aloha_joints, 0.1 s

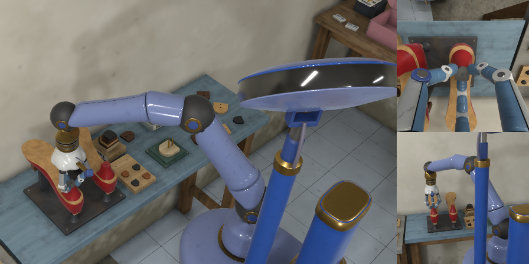R joints -31 30 8 78 -5 73 -19, 478 303 176, -1 -1 -100, 53 85 -1, 16, tips 0 -17 146, 14 8 145, -13 5 145. Torso joints 479. Base. Camera -393 917 1373, 44 -59 -68, -73 -67 12
[-0.534, 0.527, 0.146, 1.358, -0.079, 1.273, -0.329, 0.11, 0.000, -0.017, 0.146, 0.014, 0.008, 0.145, -0.013, 0.005, 0.145, 0.479, 0.000, 0.000, 0.000]

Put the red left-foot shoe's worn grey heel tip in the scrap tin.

[-0.538, 0.519, 0.151, 1.339, -0.075, 1.290, -0.327, 0.16, 0.000, 0.013, 0.126, -0.017, -0.011, 0.117, 0.022, -0.011, 0.115, 0.479, 0.000, 0.000, 0.001]
